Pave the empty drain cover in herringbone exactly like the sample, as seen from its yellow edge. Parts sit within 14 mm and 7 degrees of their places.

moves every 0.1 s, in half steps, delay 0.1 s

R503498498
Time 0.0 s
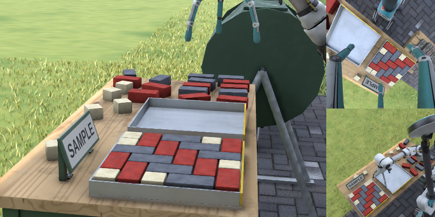C516 R537550588500600500496500400175t500404700i583548700m417548700e577497669

R500500497
hold
Re497496500
Re500490500
Re501484502
Re500484503
R502502499e500482503
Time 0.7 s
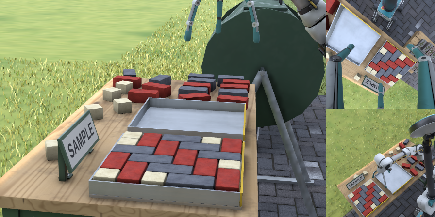C516 R537550588500600500496500400175t500404700i583548700m417548700e577494669

R502502499e501478502
Re501474502
Re503470500
Re501470502
Re501470502
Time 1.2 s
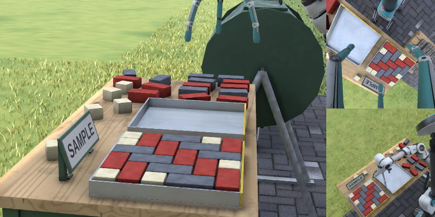C516 R537550589500600500496500400175t500404700i583548700m417548700e579488670

Re501470502
Re500470500
Re500468500
Re502466499
Re502466499
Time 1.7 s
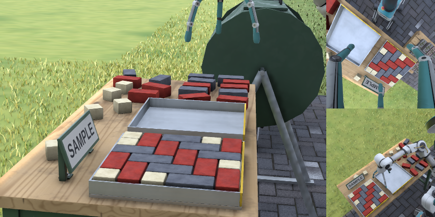C516 R537550588500600500496500400175t500404700i583548700m417548700e580481670

R503500498e499468498
Re499468498
Re499468498
Re499468498
R503498498e499468498
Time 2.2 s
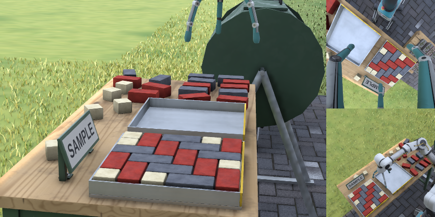C516 R537550589500600500496500400175t500404700i583548700m417548700e580473669

Re498468497
Re498468497
Re498474497
R502496496e496480498
Re496488498
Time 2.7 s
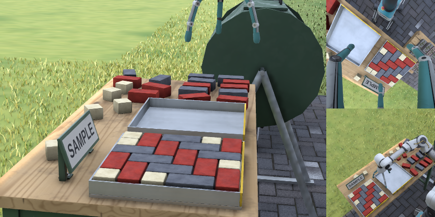C516 R537550588500600500496500400175t500404700i583548700m417548700e580466669

hold
hold
hold
hold
R503500505t500502500i498499500m502499500
R508506514500498500500t500508500i493496500m507496500
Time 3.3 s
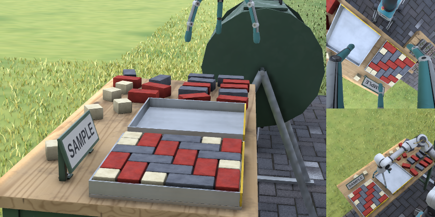C516 R537550588500600500496500400175t500404700i583548700m417548700e580465669

R514522541500496500500t500512500i490494500m510494500
R522536567500494500500t500511500i490495500m510495500e502496567
R529550594500492500500t500511500i491495500m509495500
R534556608500492500500t500511500i491495500m509495500
R537560616500492500500t500511500i491494500m509494500e513510610
